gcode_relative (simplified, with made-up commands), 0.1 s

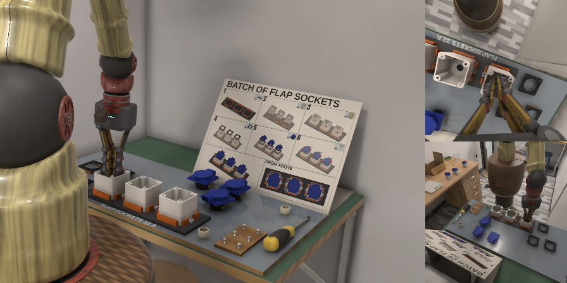R 532 353 77, -3 5 -100, -38 92 6, 6. Camera -309 -507 559, 79 53 -31, 57 -82 5

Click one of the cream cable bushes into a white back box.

G91 G1 X0.0 Y0.0 Z0.0 A0.0 B0.0 C0.0 S0.0
